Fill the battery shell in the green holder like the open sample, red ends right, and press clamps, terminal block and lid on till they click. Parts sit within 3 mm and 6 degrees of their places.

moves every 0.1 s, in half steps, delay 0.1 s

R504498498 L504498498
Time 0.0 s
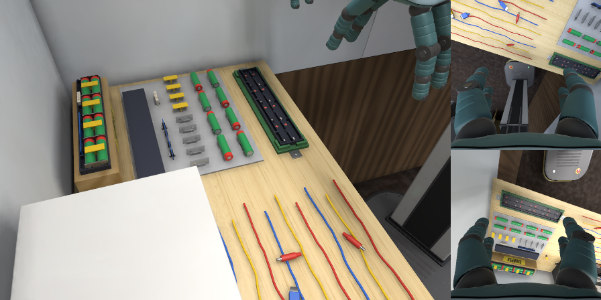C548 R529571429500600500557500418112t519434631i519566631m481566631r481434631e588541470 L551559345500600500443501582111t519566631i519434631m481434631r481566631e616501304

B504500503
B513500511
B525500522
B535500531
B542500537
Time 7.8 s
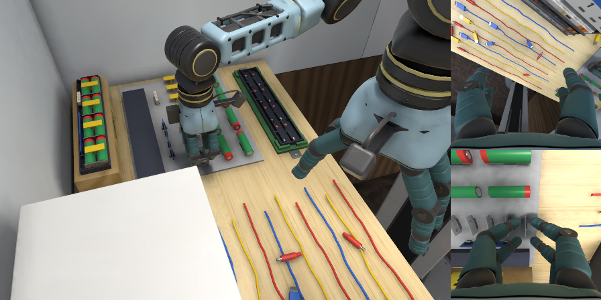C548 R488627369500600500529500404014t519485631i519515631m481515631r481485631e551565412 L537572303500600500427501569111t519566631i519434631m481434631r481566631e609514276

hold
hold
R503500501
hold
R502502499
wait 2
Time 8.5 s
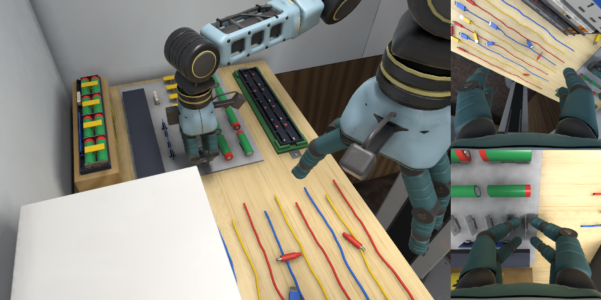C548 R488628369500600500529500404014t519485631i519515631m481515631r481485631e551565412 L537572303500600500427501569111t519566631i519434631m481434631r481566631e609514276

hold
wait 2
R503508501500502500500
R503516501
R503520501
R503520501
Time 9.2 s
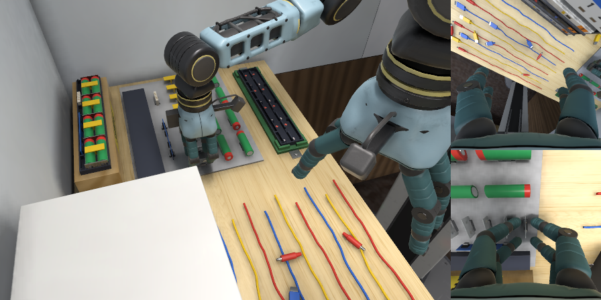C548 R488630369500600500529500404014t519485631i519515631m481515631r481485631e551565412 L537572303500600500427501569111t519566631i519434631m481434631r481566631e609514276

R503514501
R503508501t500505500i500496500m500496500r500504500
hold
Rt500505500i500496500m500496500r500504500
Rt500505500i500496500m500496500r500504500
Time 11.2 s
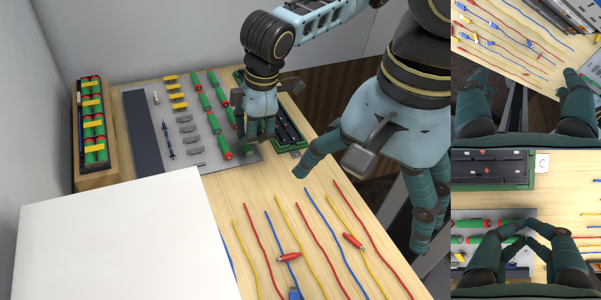C548 R521625379493600498529500404000t519496631i519508631m481506630r481494630e582563431 L537572303501600500427501569111t519566631i519434631m481434631r481566631e609514276

R610512534500500504500
R586514524499500503500
R556514515
R534510509
R515506505
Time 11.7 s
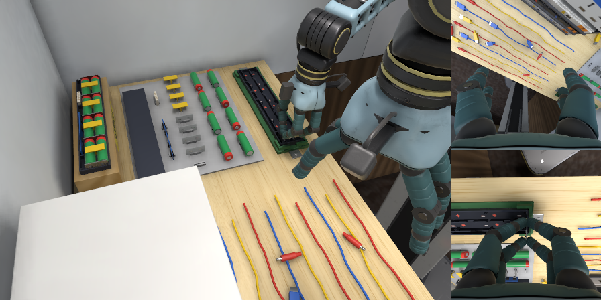C548 R539627384490599497529500404000t519496631i519508631m481506630r481494630e597554438 L537572303500600500427501569111t519566631i519434631m481434631r481566631e608514276

R507504501
hold
hold
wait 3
R501504502501494502500
R502506504501490502500
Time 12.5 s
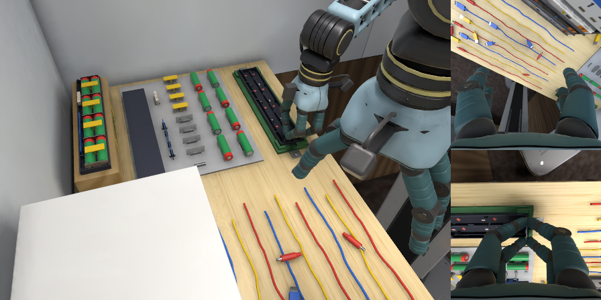C548 R539628384491600497529500404000t519496631i519508631m481506630r481494630e597554438 L537572303500600500427501569111t519566631i519434631m481434631r481566631e608514276

R502508504
R502510504
R503510503
R504512505
R503512503501500493500
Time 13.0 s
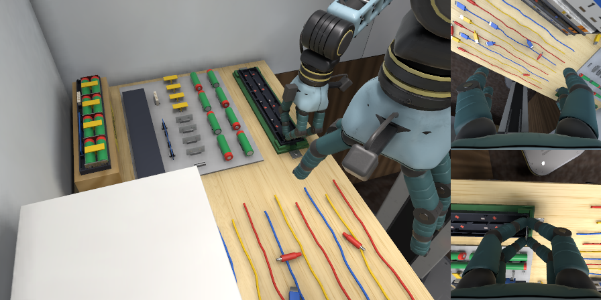C548 R539628384490599497533500406000t519496630i519508630m481506630r481494630e596554439 L537572303500600500427500569111t519566631i519434631m481434631r481566631e608514276

R501514502505500485500
R499516503506500482500
R499518503505500487500
R498514501
R500504500
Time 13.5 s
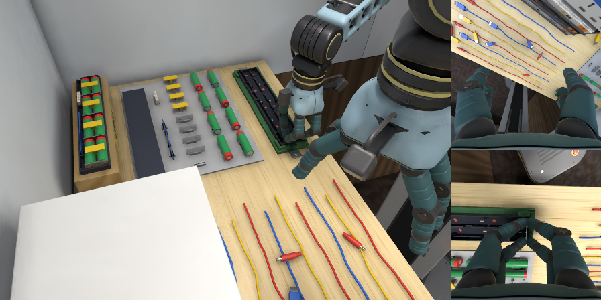C548 R539631385499600500533500406000t519496630i519508630m481506630r481494630e592557437 L537572303500600500427501569111t519566631i519434631m481434631r481566631e608514276

hold
hold
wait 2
Rt500508496i500485493m500487493r500512494
Rt500503499i500495498m500496498r500504498
Rt500499500i500501500m500501500r500499500
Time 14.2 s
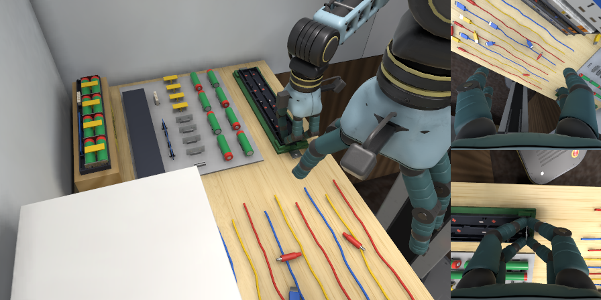C548 R539631385500600500533500406000t519496630i519508631m481506630r481494630e592557437 L537572303500600500427501569111t519566631i519434631m481434631r481566631e608514276

Rt500497500i500503500m500503500r500497500
Rt500494500i500504500m500505500r500495500
Rt500490500i500506499m500507500r500492500
Rt500489501i500505500m500505500r500491501
Rt500490501i500501500m500502500r500492501
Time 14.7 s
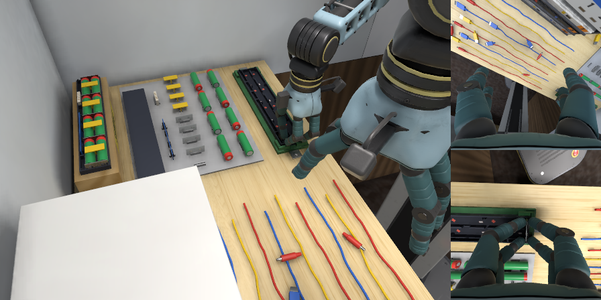C548 R539631385500600500533500406008t519489630i519514631m481513631r481488630e592557437 L537572303500600500427501569111t519566631i519434631m481434631r481566631e608514276

Rr500494501
R503494501t500501500i500497499m500497499r500502499
R503488501t500508498i500490496m500490496r500511496
R502478499t500513496i500484493m500483493r500519493
R497472499t500511496i500485493m500485493r500517493
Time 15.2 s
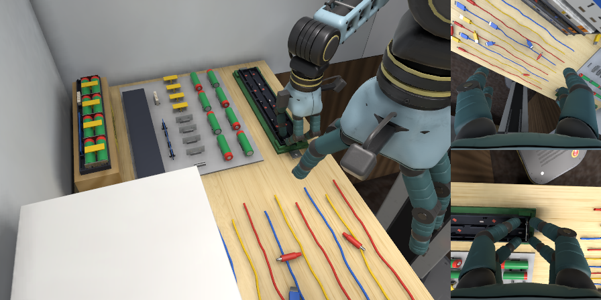C548 R539630385500600500533500406005t519488630i519510629m481509629r481489629e592557437 L537572303500600500427501569111t519566631i519434631m481434631r481566631e608514276

R479474496t500495502i500508503m500509503r500493503e488508492
R451480492
R410486488500502500500
R376490483t500497501
R351492481
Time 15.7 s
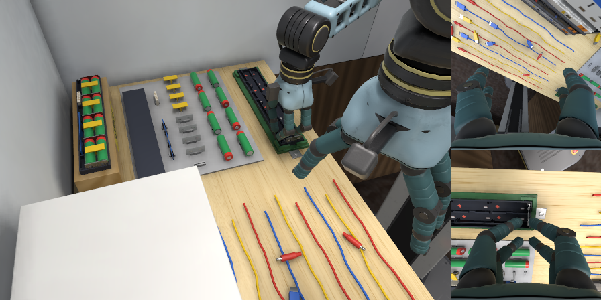C548 R528625383500600500532500405011t519486631i519513630m481514630r481486630e582561433 L537572303500600500427501569111t519566631i519434631m481434631r481566631e608514276

R344494479500504500500
R351498481
R366502481499504503500e396506440
R392506485e418500446
R417508489
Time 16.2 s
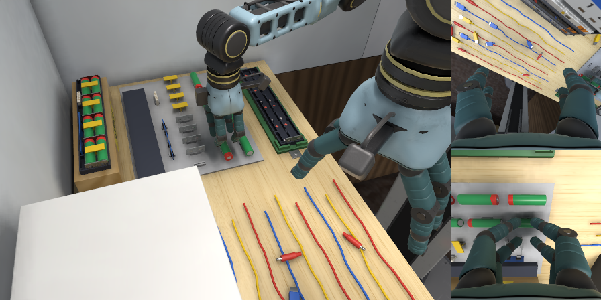C548 R495626379501600500530500405013t519485631i519515631m481515631r481485631e557564421 L537572303500600500427501569111t519566631i519434631m481434631r481566631e609514276

R448508494
R472508496501502502500
R488506498
hold
hold
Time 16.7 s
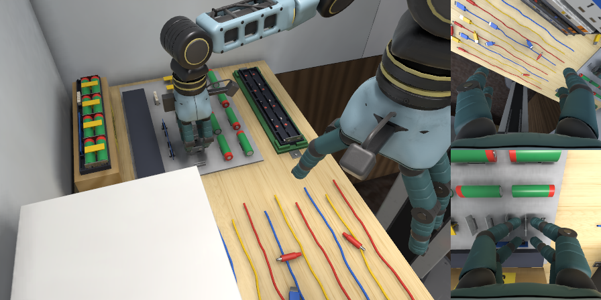C548 R485628378500600500529500404013t519485631i519515631m481515631r481485631e551564417 L537572303500600500427501569111t519566631i519434631m481434631r481566631e609514276

R504500500
hold
hold
hold
R503508501
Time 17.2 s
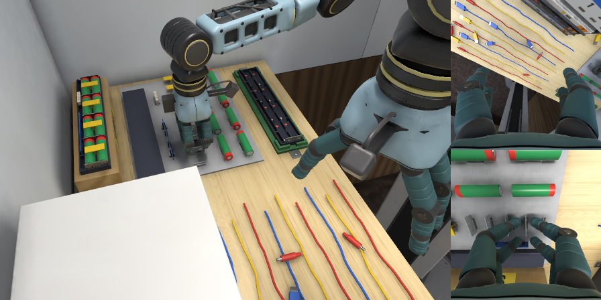C548 R485628378500600500529500404013t519485631i519515631m481515631r481485631e551564417 L537572303500600500427501569111t519566631i519434631m481434631r481566631e609514276

R503516501
R503522501
R504520498
R504514498
R504508498t500505500i500496500m500496500r500504500
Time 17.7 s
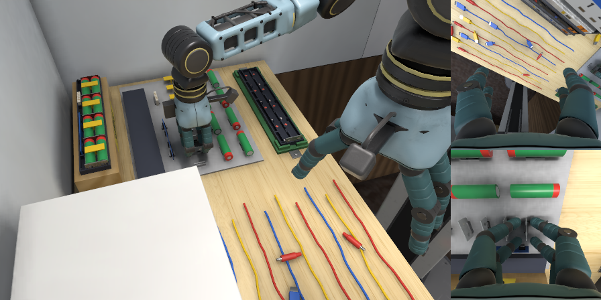C548 R485632378500600500529500404013t519485631i519515631m481515631r481485631e551564416 L537572303500600500427501569111t519566631i519434631m481434631r481566631e609514276

hold
Rt500505500i500496500m500496500r500504500
Rt500505500i500496500m500496500r500504500
Rt500505500i500496500m500496500r500504500
Rt500505500i500496500m500496500r500504500
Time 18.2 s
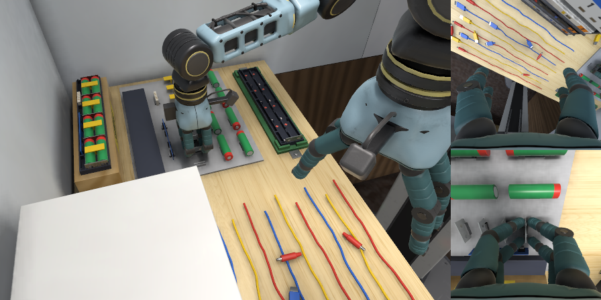C548 R485633378500600500529500404001t519493631i519509631m481510631r481491631e551564416 L537572303500600500427501569111t519566631i519434631m481434631r481566631e609514276

Ri500496500m500496500r500504500
R503492501t500500499i500501500m500496500r500504500
R503486501t500505497i500493497m500494497r500505497
R503476501t500510495i500486493m500487493r500512493
R505468502t500513494i500480490m500482490r500518490
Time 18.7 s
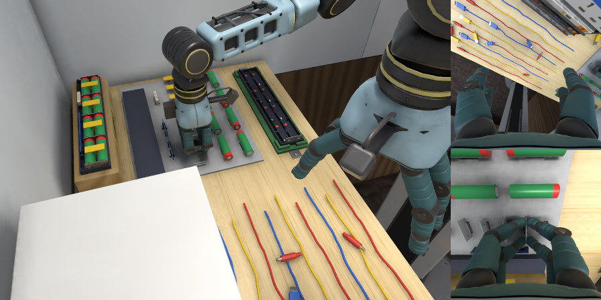C548 R486631378500600500529500404000t519495630i519508631m481507631r481493630e551564416 L537572303500600500427501569111t519566631i519434631m481434631r481566631e609514276

R524466511499500503500i500481490
R550468525
R587476541498500505500r500516491
R617484557499500507500e613494576
R642492568497500508500e639480582
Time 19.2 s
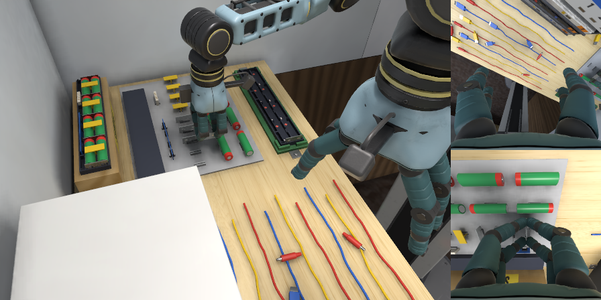C548 R498625384497600499529500404000t519495630i519507631m481506630r481494630e564564427 L537572303501600500427501569111t519566631i519434631m481434631r481566631e609514276

R649496574497500508500e650464578
R643502570499500507500
R629508563499500507500
R604512551
R580514540499500503500
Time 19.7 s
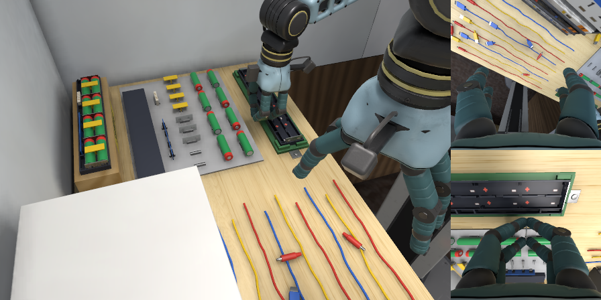C548 R527626398490599497529500404000t519495630i519507631m481506630r481494630e594553441 L537572303501600500427501569111t519566631i519434631m481434631r481566631e608514276

R553514528
R532512515
R516508506
hold
hold
